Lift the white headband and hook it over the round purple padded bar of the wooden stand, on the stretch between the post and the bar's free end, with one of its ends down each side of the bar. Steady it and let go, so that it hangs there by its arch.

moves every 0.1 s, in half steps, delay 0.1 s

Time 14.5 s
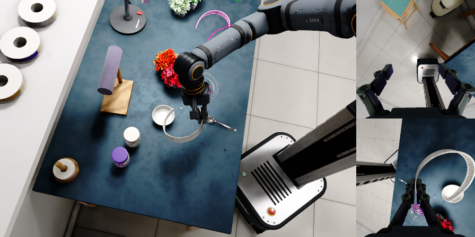C568 R536725343530591470405531501002e586674407 L562714195500600500445500584106e630666240

R422414537456504497500
R421418535457508501500
R423424534458510503500
R427428534457514507500
R429436531459516511500
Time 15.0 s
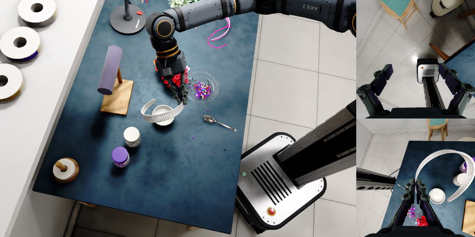C568 R518707351531575442406533492002e577661411 L562714195500600500445500584106e630666240

R431442531460520514500
R433446530462520516500
R437450530465522518500
R438454527465524520500
R442460526467526519500
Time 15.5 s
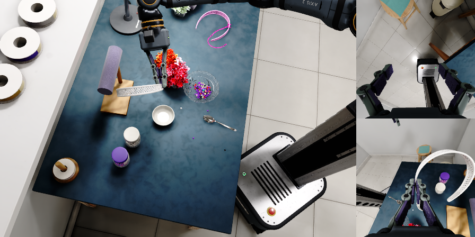C568 R502694358516556419403522496002e574656412 L562714195500600500445500584106e630666240

R442462526468526521500
R444466526470526523500
R446468526472526524500
R450472523473526526500
R452474522475526526500
